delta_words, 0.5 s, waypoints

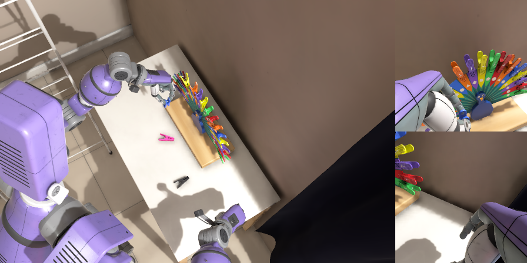R 133 1360 254, -13 96 23, 86 0 51, 28, tips 15 17 124, 15 77 126, 7 44 74, -10 40 66. L -76 1221 618, 19 93 -32, -86 0 -51, 3, tips 16 -34 123, 16 -61 125, 6 -44 63, -10 -42 56. Base. Camera 1462, 2 93 38, 100 -3 0

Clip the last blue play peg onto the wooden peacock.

R down 1 close 1t500500500i500500500m499500500r500500500 L right 43 up 58 away 66 tipnear 29 cw 1 tipright 17 close 3t502476490i504524490m500500500r500500500 B500500500
